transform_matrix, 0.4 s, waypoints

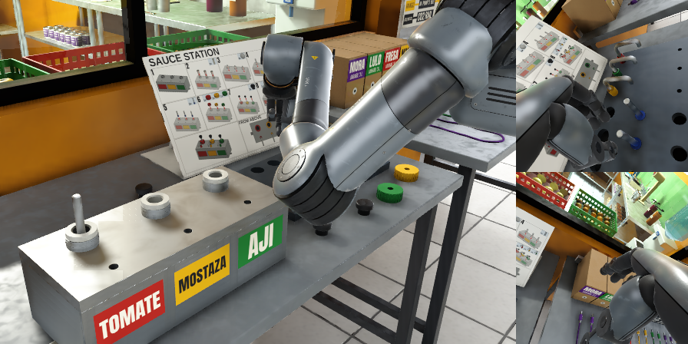R 432 -397 466, -1 0 -100, 90 -43 -1, 96, tips 17 -13 122, 29 106 123, 6 107 125, -18 107 121. L 494 -3 132, -1 1 -100, -55 84 1, 28, tips 16 -25 123, 26 -69 125, 6 -69 125, -13 -40 67. Base. Camera -67 907 543, 51 -74 -43, -82 -58 3
right matrix: 0.428 0.904 -0.007 0.432 0.904 -0.428 0.002 -0.397 -0.001 -0.007 -1.000 0.466; gripper: 0.096; thumb: 0.017 -0.013 0.122; index: 0.029 0.106 0.123; middle: 0.006 0.107 0.125; ring: -0.018 0.107 0.121
left matrix: -0.835 -0.550 -0.007 0.494 -0.550 0.835 0.008 -0.003 0.002 0.011 -1.000 0.132; gripper: 0.028; thumb: 0.016 -0.025 0.123; index: 0.026 -0.069 0.125; middle: 0.006 -0.069 0.125; ring: -0.013 -0.040 0.067
base: 0.000 0.000 0.000

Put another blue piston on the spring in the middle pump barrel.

right matrix: 0.428 0.904 -0.006 0.432 0.904 -0.428 0.003 -0.396 0.000 -0.007 -1.000 0.466
left matrix: -0.836 -0.548 -0.002 0.492 -0.548 0.836 0.005 -0.015 -0.001 0.005 -1.000 0.130; thumb: 0.017 -0.025 0.123; index: 0.025 -0.069 0.125; middle: 0.006 -0.070 0.125
base: 0.000 0.000 0.001
